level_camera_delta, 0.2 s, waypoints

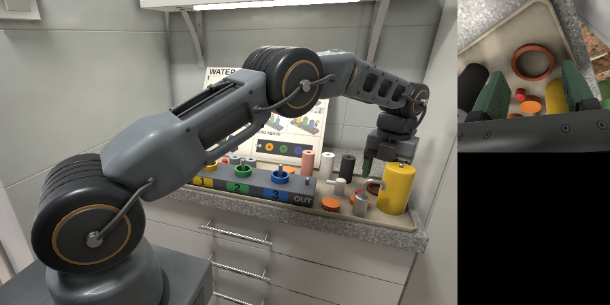R 370 315 561, 0 100 0, 76 0 -65, 64. Camera 364, -1 40 91, 100 2 0

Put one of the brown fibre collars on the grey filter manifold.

R500519500501500499500
